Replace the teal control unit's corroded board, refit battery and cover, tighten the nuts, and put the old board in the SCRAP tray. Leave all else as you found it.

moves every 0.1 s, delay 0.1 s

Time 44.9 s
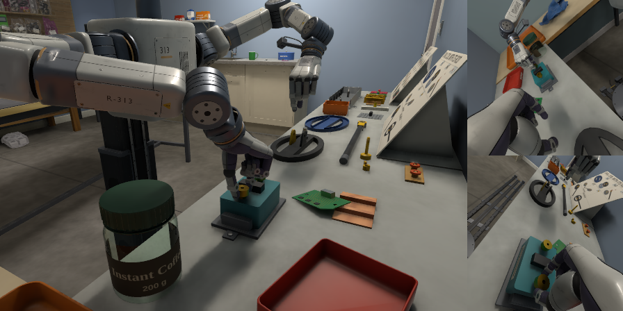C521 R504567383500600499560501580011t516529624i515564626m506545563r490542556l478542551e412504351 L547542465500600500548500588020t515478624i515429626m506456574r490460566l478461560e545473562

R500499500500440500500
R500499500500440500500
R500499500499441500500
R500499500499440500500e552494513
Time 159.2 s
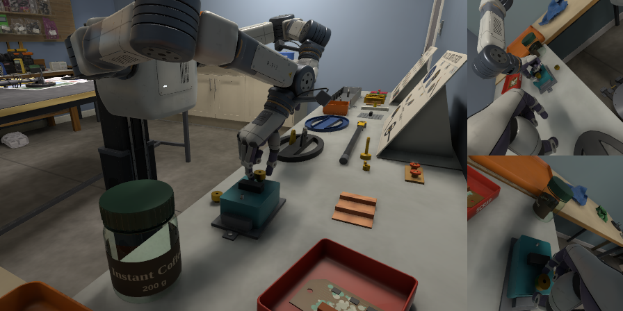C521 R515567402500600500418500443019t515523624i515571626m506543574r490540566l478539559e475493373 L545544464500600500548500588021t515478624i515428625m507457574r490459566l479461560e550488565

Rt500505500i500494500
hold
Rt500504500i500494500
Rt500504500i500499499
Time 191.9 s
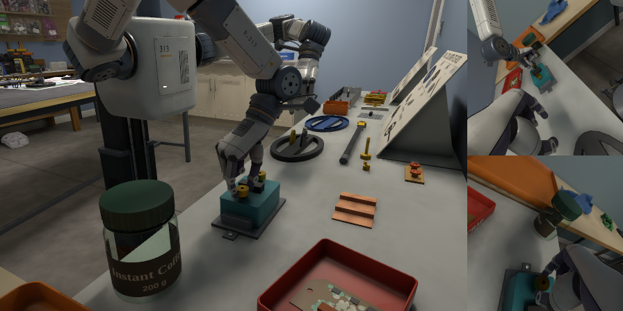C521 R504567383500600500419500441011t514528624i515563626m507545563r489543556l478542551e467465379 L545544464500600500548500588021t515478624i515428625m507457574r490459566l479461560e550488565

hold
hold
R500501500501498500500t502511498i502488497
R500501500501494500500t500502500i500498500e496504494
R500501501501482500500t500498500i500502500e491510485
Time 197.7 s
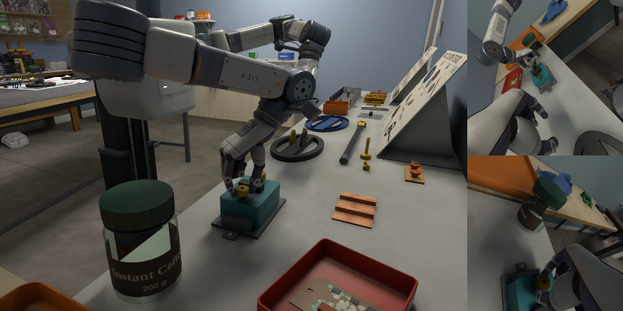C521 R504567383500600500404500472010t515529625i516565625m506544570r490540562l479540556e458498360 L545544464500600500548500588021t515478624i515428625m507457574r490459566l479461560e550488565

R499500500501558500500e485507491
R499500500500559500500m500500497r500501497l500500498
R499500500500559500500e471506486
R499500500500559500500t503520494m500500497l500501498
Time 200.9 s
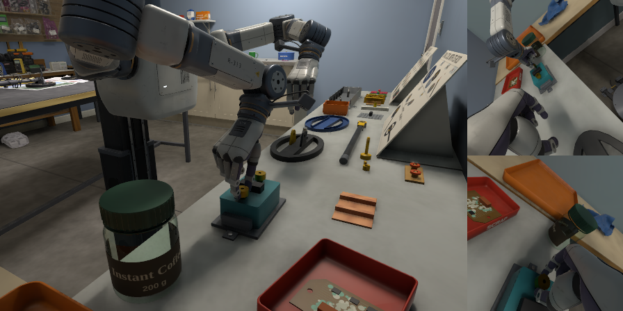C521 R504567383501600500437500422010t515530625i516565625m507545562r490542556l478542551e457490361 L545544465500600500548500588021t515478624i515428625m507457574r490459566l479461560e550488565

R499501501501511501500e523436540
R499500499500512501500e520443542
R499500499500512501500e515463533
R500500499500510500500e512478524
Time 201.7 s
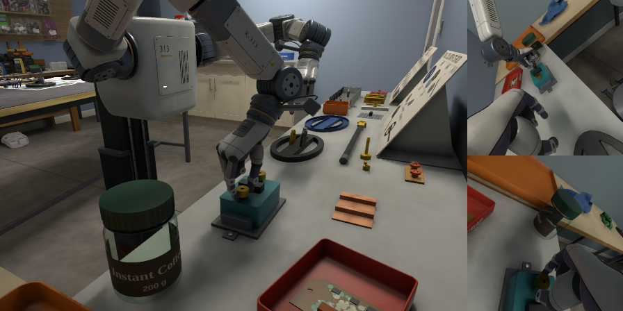C521 R504567383500600500419500442010t516530625i516565625m507545562r490542556l478542551e468465379 L545544464500600500548500588021t515478624i515428625m507457574r490459566l479461560e550488565

R500501500500498500500t501509498i501491498r500501500
R499500500500494500500t500499500i500501500r500499500e497503495
R499500500500483500500t500498500i500502500r500499500e491509486
R500501500501469500500t499496500i500504500e483516476
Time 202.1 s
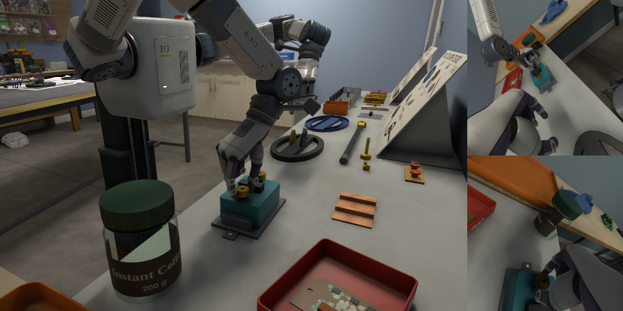C521 R504567383500600500421500439012t516529625i516566625m507545562r490542556l478542551e467466379 L545544464500600500548500588021t515478624i515428625m507457574r490459566l479461560e550488565

R500501499501455500500t499493500i500506500m500499503r500499502l500499502e475525467
R500500499500447499500t499494500i500504500m500499506r500499503l500499503e466532460
R499500500500442499500i500501500m500500506r500499507l501497504e457540457
R500500501500441499500t499497500m500500506l501499505e450541460
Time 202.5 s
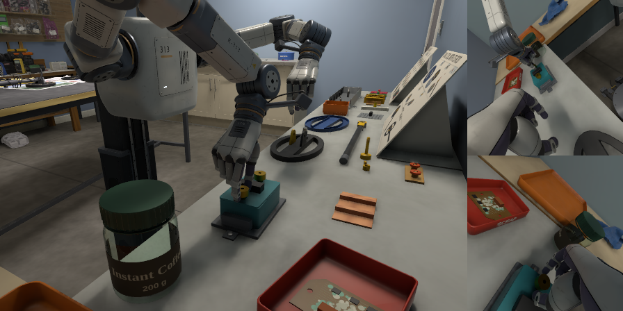C521 R504568383499600501463501407019t516524625i516572625m507544566r490541558l478541553e458474367 L545544464500600500548500588021t515478624i515428625m507457574r490459566l479461560e550488565

R500500500500441499500m500500506r500500504e443536466
R500499500500442499500t499500500r500500502l500500503e438531473
R500499500500441499500r500500502
R500500500500441499500t500501500i499500500r500500502e428528484
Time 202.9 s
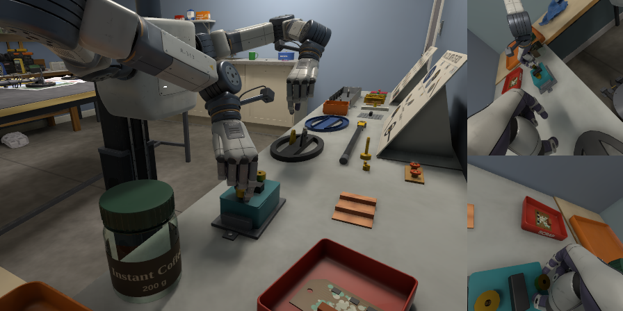C521 R504568383499600501539501408021t515521625i516571625m507544573r490540564l479539558e437488354 L545544464500600500548500588021t515478624i515428625m507457574r490459566l479461560e550488565

R500500500500443499500l500500501
R499500499500445499500
R500499499501450499500
R500500500501456499500e474501502
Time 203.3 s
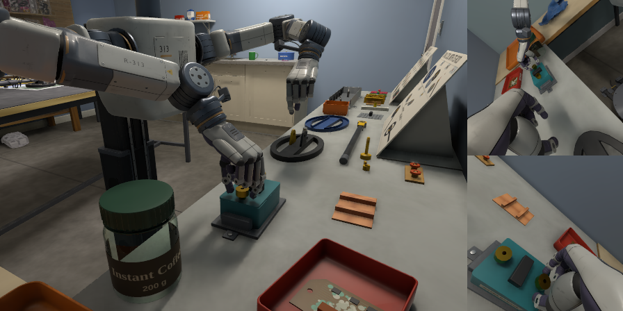C521 R504568383499600500592501461021t515522625i515572625m507544574r490540566l478539559e413496351 L545544464500600500548500588021t515478624i515428625m507457574r490459566l479461560e550488565

R501500500501461499500
R501500499501463499500
R501499499501464499500e500506500
R501499499500464499500e504512499
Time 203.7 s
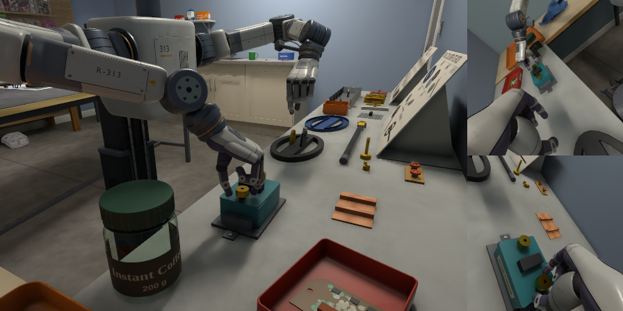C521 R504568383499600500599501516020t515522625i515572625m507544574r490540566l478539559e406496352 L545544464500600500548500588021t515478624i515428625m507457574r490459566l479461560e550488565

R500500500500462500500e510516498
R500500500500458500500e517518497
R501500500501454500500
R500501500501449499500
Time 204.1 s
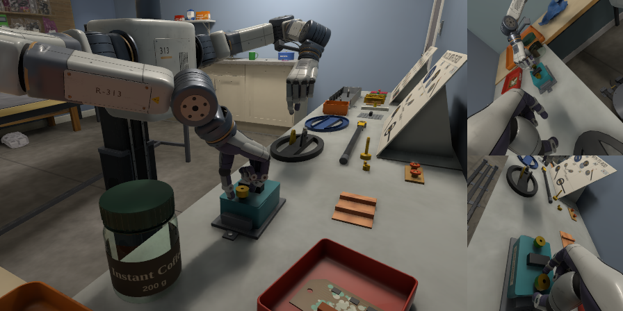C521 R504567383499600500579501562020t515522625i515572625m507544574r490540566l478539559e409502351 L545544464500600500548500588021t515478624i515428625m507457574r490459566l479461560e550488565

R500501501500444499500
R500500501500441499500
R501499501500440500500e553502506
R501500500500441500500
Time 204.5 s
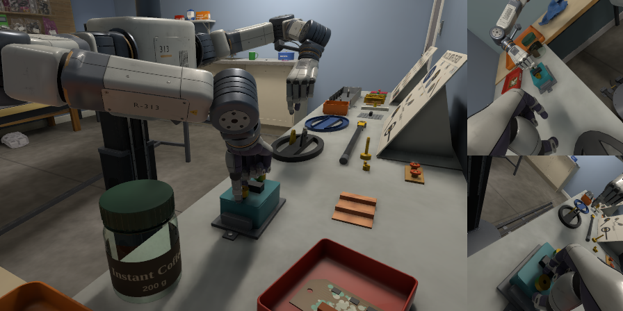C521 R504567383500600500518500598020t515522625i515572625m507544574r490540566l478539559e424505350 L545544464500600500548500588021t515478624i515428625m507457574r490459566l479461560e550488565

R501500500499441500500e553493513
R500501500499441500500
R500499499499441500500e542491515
R500500499499441500500
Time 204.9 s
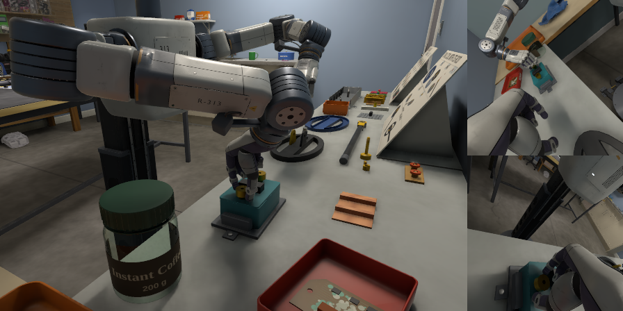C521 R504567383501600501442499582020t515522625i515572625m507544574r490540566l478539559e444504354 L545544464500600500548500588021t515478624i515428625m507457574r490459566l479461560e550488565

R500500499498440500500e530491514
R500501500498441500500e525481514
R500499500499441499500
R500499499499448500500
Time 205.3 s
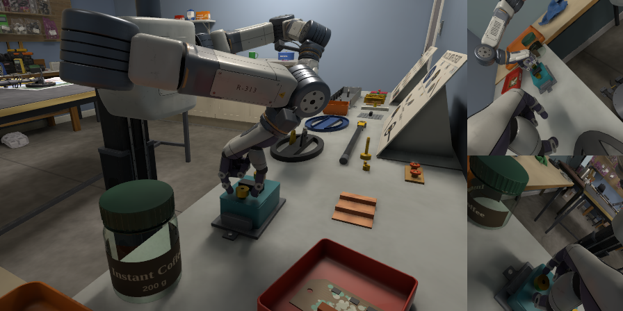C521 R504567383500600501401500516020t515522625i515572625m507544574r490540566l478539559e456501359 L545544464500600500548500588021t515478624i515428625m507457574r490459566l479461560e550488565

R500500500499457500500e500507499
R500500499499474500500e497513497
hold
R500500499500498500500
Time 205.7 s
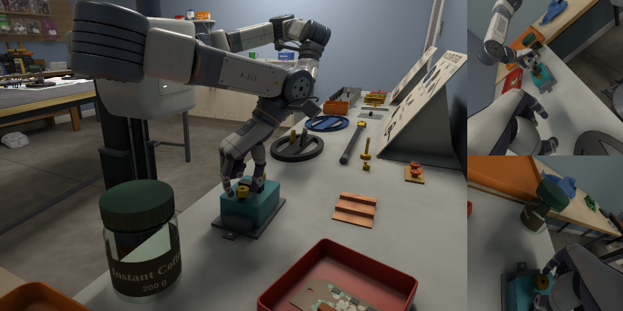C521 R504567383500600500409500459020t515522625i515572625m507544574r490540566l478539559e458501360 L545544464500600500548500588021t515478624i515428625m507457574r490459566l479461560e550488565

hold
hold
Rt500506500i500495500
hold
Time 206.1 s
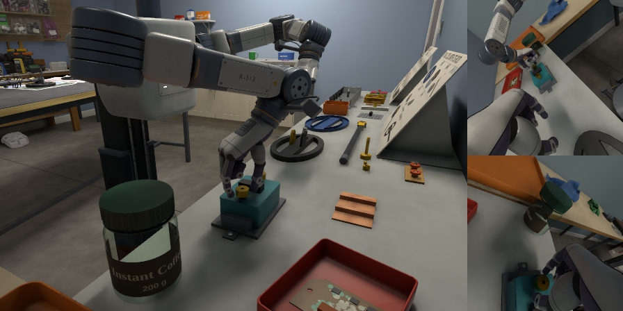C521 R504567383500600500410500457020t515522625i515572625m507544574r490540566l478539559e457501360 L545544464500600500548500588021t515478624i515428625m507457574r490459566l479461560e550488565

Rt500506500i500495500
Rt500501500i500495500
Ri500495500
Rt501508498i501493498
Rt501517495i502486495m500500497r500500497l501500498
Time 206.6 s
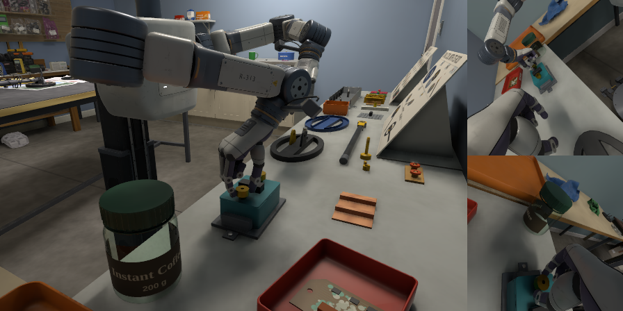C521 R504567383500600500410500457013t515526625i515566626m507544574r490540566l478539559e457501360 L545544464500600500548500588021t515478624i515428625m507457574r490459566l479461560e550488565

Rt502524492i503480492
R500501500500506500500m500500497r500500497l501501497e501496501
R500501500500520500500m500500497r500500497e503486503
R500500500500536500500m500500497r500500497l501500498e503485503
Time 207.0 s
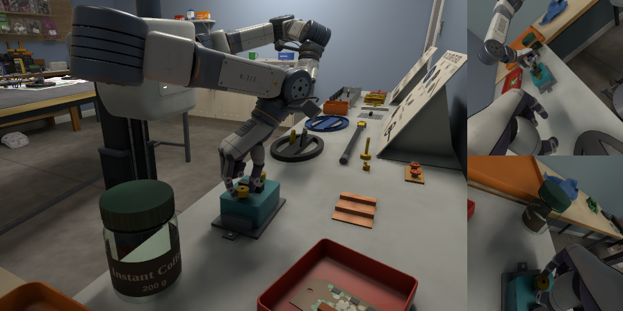C521 R504567383500600500408500462010t515529624i515565625m507544570r490540563l479540557e457501360 L545544464500600500548500588021t515478624i515428625m507457574r490459566l479461560e550488565

R500500500500549500500m500500497r500500497l500500498
R500500500500555500500e488505493
R500500500501559500500m500500497r500501497l500500498
R500500500500558500500e476505488
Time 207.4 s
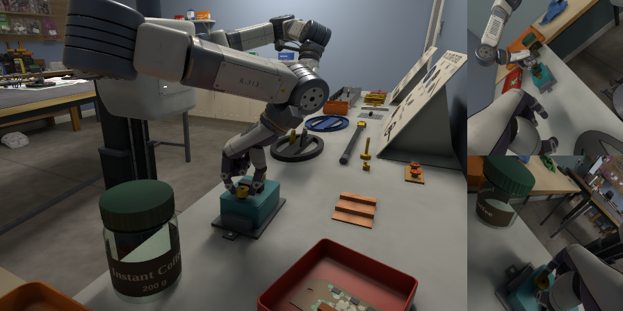C521 R504567383500600500403500526010t515529624i515565625m507544567r490540559l479540554e456499359 L545544464500600500548500588021t515478624i515428625m507457574r490459566l479461560e550488565

R500500500500559500500t503519494i503482494m500500497r500501498l500501498
R499500500500559500500t503520494i503481494r499501498
R499500500501559500500t503521493i504480493m500501498
R499500500501559500500t502520494i503482495r499501499l500501499e450505486
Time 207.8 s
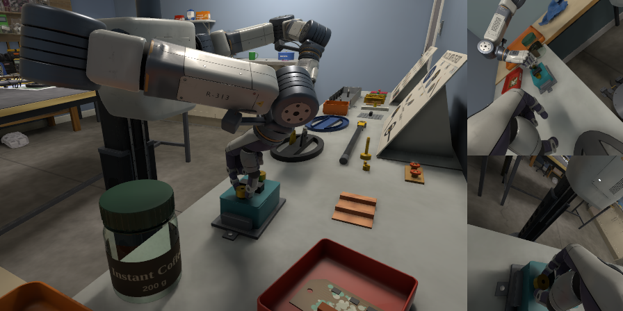C521 R504567383500600500451500587011t515529624i515565625m507544564r490542557l478541552e445501355 L545544464500600500548500588021t515478624i515428625m507457574r490459566l479461560e550488565

R499500500500559500500t503522493i503480494r500502499
R499500500500559500500i502480493e446498492
R499501501500559500500
R500500501500556500500
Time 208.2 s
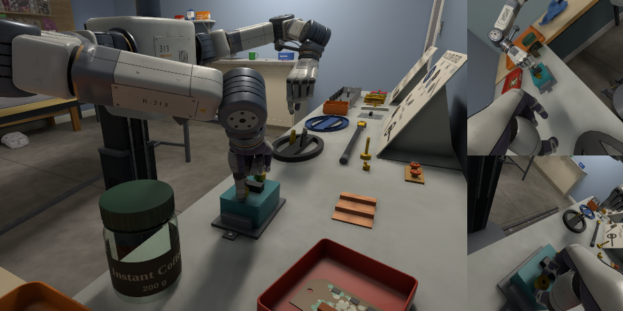C521 R504567383499600500529500596011t514529624i515565625m507545563r490543556l478542551e425502351 L545544464500600500548500588021t515478624i515428625m507457574r490459566l479461560e550488565

R500500501500551500500e462495501
R500501500500546500500
R500501501499542500500
R500500501499540500500
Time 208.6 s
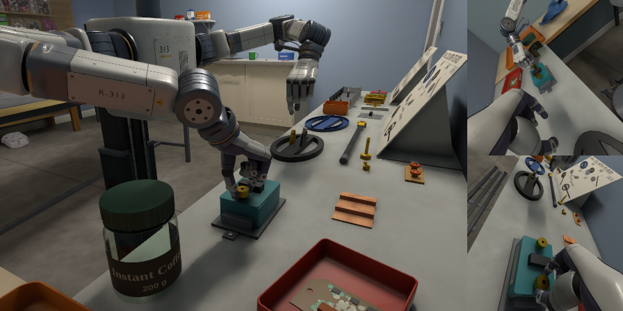C521 R504567383499600501583500556011t514529624i515565625m507545563r490543556l478542551e410500351 L545544464500600500548500588021t515478624i515428625m507457574r490459566l479461560e550488565

R499500501500538500500
R500501501500538500500
R500501501500539500500
R500500501500540500500
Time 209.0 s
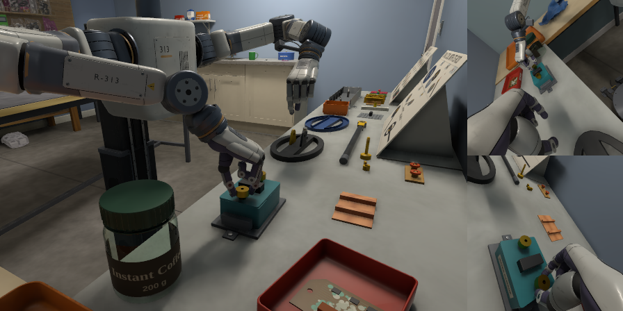C521 R504567383500600501600500508011t514529624i515565625m507545563r490543556l478542551e405500352 L545544464500600500548500588021t515478624i515428625m507457574r490459566l479461560e550488565

R500500501500543500500
R500501501499548501500
R500501501499553501500e550495499
R500501501499557501500
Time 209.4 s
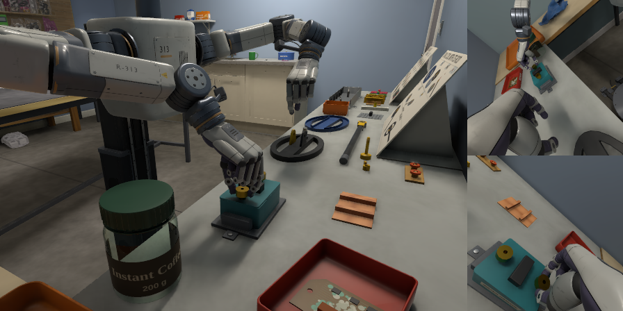C521 R504567383500600501587500451010t513529624i515565625m507545563r490543556l478542551e411501351 L545544464500600500548500588021t515478624i515428625m507457574r490459566l479461560e550488565

R500500500500559501500t506521493
R500501500500560502500e565499511
R500501501499560502500
R501501501499560502500e560490520
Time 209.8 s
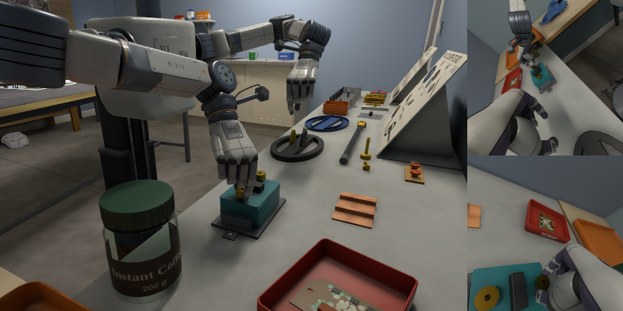C521 R504567383501600502527501404011t515529624i515565625m507545563r490543556l478542551e434500352 L545544464500600500548500588021t515478624i515428625m507457574r490459566l479461560e550488565

R501501501500560502500e552476523
R500500501500560502500e544469524
R500500501500552502500e530482518
R501500501500534502500
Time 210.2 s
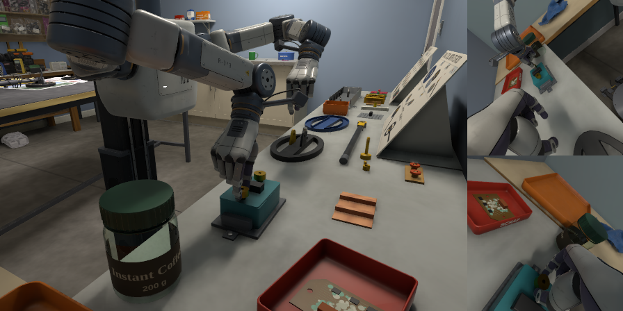C521 R504567383501600500450501413011t516529624i515565625m507545563r490543556l478542551e453493359 L545544465500600500548500588021t515478624i515428625m507457574r490459566l479461560e550488565

R501502504501517502500e512494508
R501504507502508502500e519462522
R500502503501508501500e523433539
R500500499500510501500t501518494e520435542
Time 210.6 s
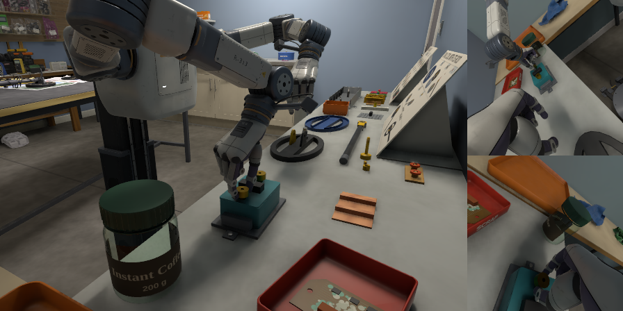C521 R504568384500600501431501428009t518531624i515567625m507545563r490543556l478542551e460486363 L545544464500600500548500588021t515478624i515428625m507457574r490459566l479461560e550488565

R501499498500511501500e515460533
R501500498500510501500t499516495i503481494e511478523
R500500498500509500500t499514496i503483495e509484518
R500500499500506500500t500517495i503480494
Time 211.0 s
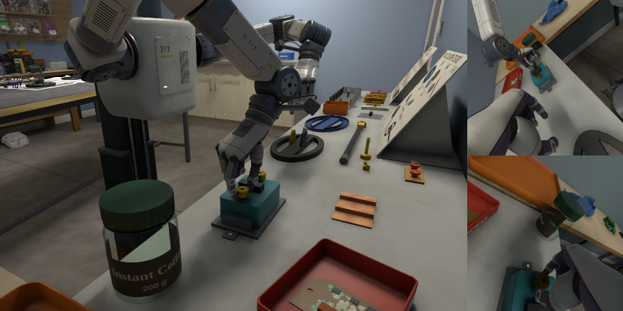C521 R504568383500600500421500438011t516530624i515566625m507545563r490543556l478542551e466468377 L545544464500600500548500588021t515478624i515428625m507457574r490459566l479461560e550488565

Rt502520493i503479493e503495506
Rt503522493
Rt503521493
hold
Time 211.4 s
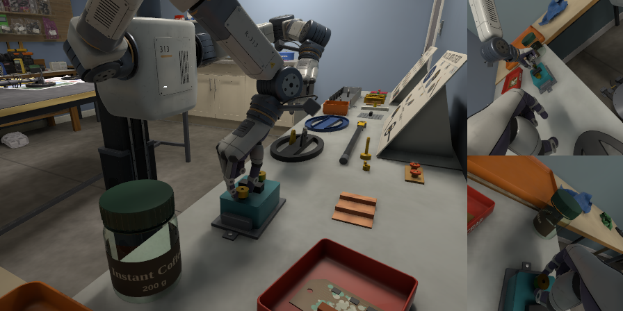C521 R504567383500600500419500441011t515529624i515565625m507545563r490543556l478542551e468465380 L545544464500600500548500588021t515478624i515428625m507457574r490459566l479461560e550488565

Rt501514496i502486496
R500501500500498500500t500503499i500497499e499502497
R500501500500492500500t500499500i500502500e496505492
R500501500500480500500t500497500i500503500e489511483
R500501500501466500500t500496500i500504500e482517474
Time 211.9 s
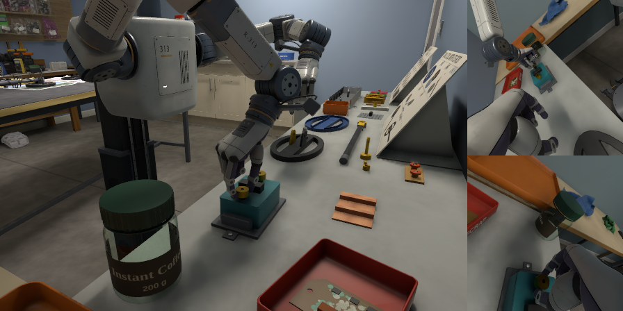C521 R504567383500600500423500436014t515527624i515567625m507545563r490543556l478542551e467466379 L545544464500600500548500588021t515478624i515428625m507457574r490459566l479461560e550488565

R500501500501452500500t500496500e472526464
R500500500500444499500t500497500i500501500m500499502r500499502l500499501e464533459
R500500500500441499500t500496500e454541456
R500499500500440499500l500500501e447542460
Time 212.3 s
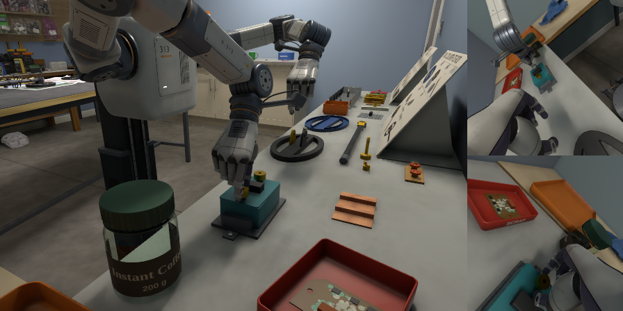C521 R504568383499600501477501403017t515525624i515570625m507544564r490543557l478541552e457475367 L545544464500600500548500588021t515478624i515428625m507457574r490459566l479461560e550488565

R500500500500440499500e438535465
R500500500500439498500m500500505r500498503l501499504e432530473
R500500500500439499500i500501500m499500506r500498504l501499503
R499500500500441499500t500501500m499500506r500498504l500500503
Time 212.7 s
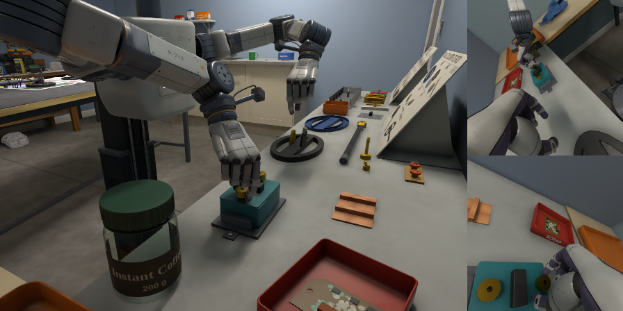C521 R504568383500600501555501416020t515522624i515570625m507544567r490541559l478540554e435489354 L545544464500600500548500588021t515478624i515428625m507457574r490459566l479461560e550488565

R499500500500444499500m500500502r500498503l500500503
R500500500501449499500m500500502r500500502l500500502
R501500500501454499500m500500502r500500502l500500502
R501500500501458499500m500500502r500500502e477511501
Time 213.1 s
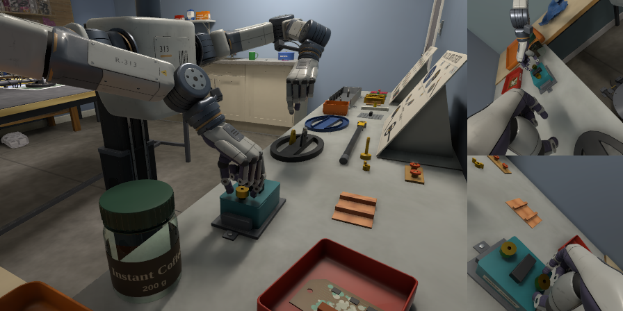C521 R504567383499600500597501475020t515523624i515571625m506544571r490540563l478540558e412495351 L545544464500600500548500588021t515478624i515428625m507457574r490459566l479461560e550488565

R501500499501471499500m500500502r500500502
R500500499501486499500m500500502r500501502l501499501
hold
hold
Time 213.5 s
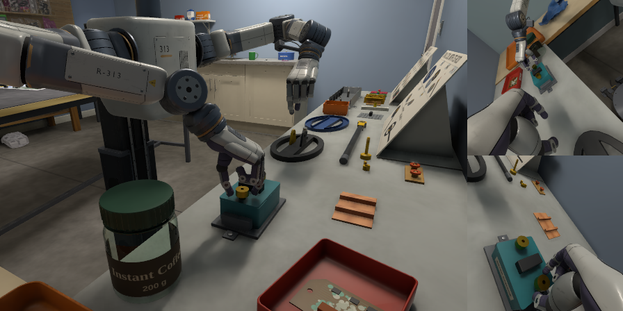C521 R504567383500600500600500508019t515523624i515571625m506543574r490540566l478540559e406497352 L545544464500600500548500588021t515478624i515428625m507457574r490459566l479461560e550488565

R501500500500500500500
hold
hold
Rt499504500i500496500
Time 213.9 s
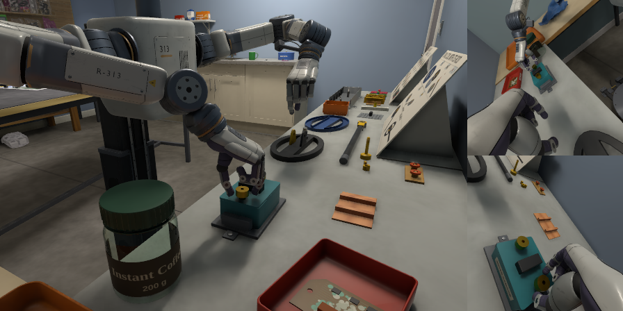C521 R504567383500600500600500508019t515523624i515571625m506543574r490540566l479539559e406497352 L545544464500600500548500588021t515478624i515428625m507457574r490459566l479461560e550488565

hold
Rt500504500i500496500
Rt500503500i500496500
Rt500499500i500496500
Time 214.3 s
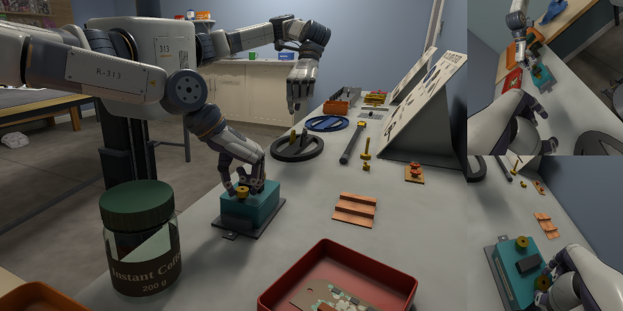C521 R504567383500600500600500508014t515526624i515567625m506543574r490540566l479539559e406497352 L545544464500600500548500588021t515478624i515428625m507457574r490459566l479461560e550488565

R500500500t500498500i500495500
Rt500502500i500498500
Rt501511498i501491497m500500498r500500498l500500499
Rt501516496i502487495m500500497r500500497l500500497
Rt501512497i502489497m500500497r500500497l501500497
R499500500500504500500t501512497i502488497m500500497r500500497
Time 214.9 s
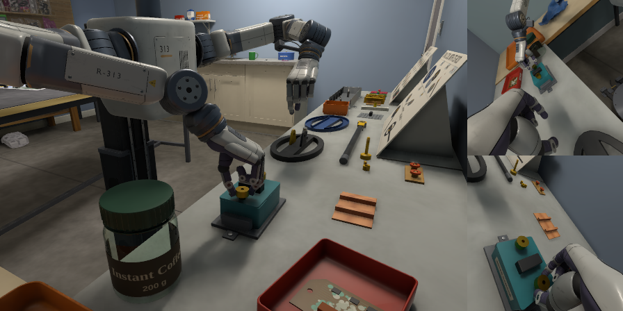C521 R504568383500600501600500508011t515528624i515564625m506544572r490540564l479540557e406497352 L545544464500600500548500588021t515478624i515428625m507457574r490459566l479461560e550488565

R499500501500517501500m500500497r500500497l501501498
R499501501500532501500t501512497i502487496m500500497r500500497l500500498
R500500501499545500500t501512497i502485496m500500497r500500497l500500498e521512497
R500500500499553500500t503515496i502483495m500500497r500500497l500500498
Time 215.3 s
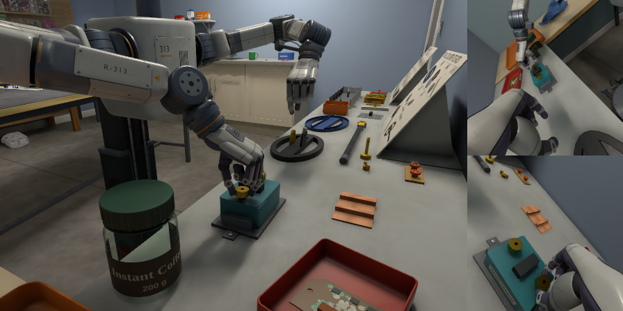C521 R504568383499600501598501480010t513529624i516565625m507544568r490540561l479540555e407498351 L545544464500600500548500588021t515478624i515428625m507457574r490459566l479461560e550488565

R500500500500559500500t504517495i502481494m500500497l500501498
R500500500500561500500t506519494i503479492m500500497r500501498l500501498
R499501500500561501500t506520494e567498509
R499500500499559501500t508520494i503481493m500501498l500501499e565495513
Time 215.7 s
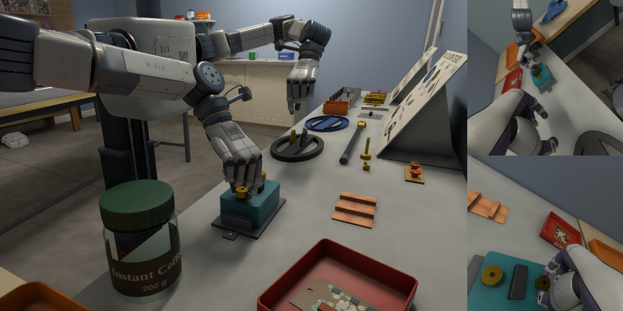C521 R505568383501600501556501417010t510529624i516564625m507544564r491541558l479541552e424501351 L545544464500600500548500588021t515478624i515428625m507457574r490459566l479461560e550488565

R499499500500488500500t510520494r499501499l500501499e488501499
hold
Rt515520494r499501499
hold
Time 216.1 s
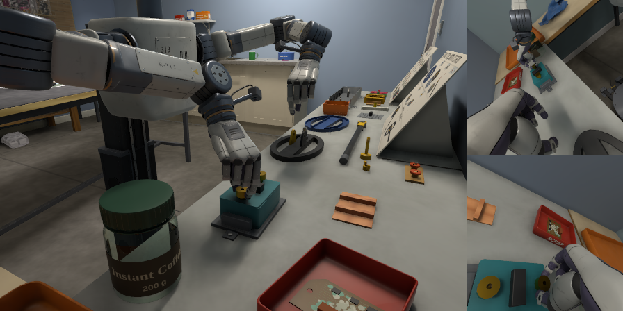C521 R504567383500600501555501416011t513529624i515564625m507545563r490541557l478542551e429500351 L545544464500600500548500588021t515478624i515428625m507457574r490459566l479461560e550488565

R502500501500500500500t505520494r500502499
R502500501
hold
hold
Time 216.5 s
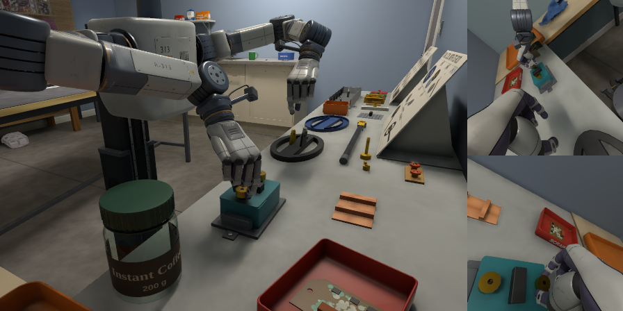C521 R504568383501600501556500417011t514528624i515564625m507545563r490543556l478542551e427501351 L545544464500600500548500588021t515478624i515428625m507457574r490459566l479461560e550488565

hold
hold
Rt504513497i502488497
Rt501502500i500498500
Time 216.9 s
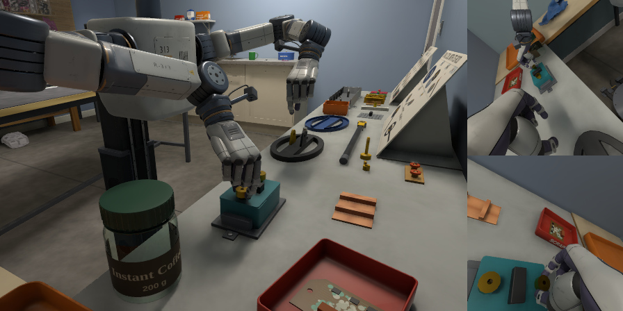C521 R505568383501600501556500417011t514528624i515564625m507545563r490543556l478542551e427501351 L545544464500600500548500588021t515478624i515428625m507457574r490459566l479461560e550488565

Rt500498500i500502500
Rt501497500i500504500
Rt501495500i500505500m500500502r500499501l500499501
Ri500505500m500499506r500499502
Rt501498500i500503500r500498506l501498505
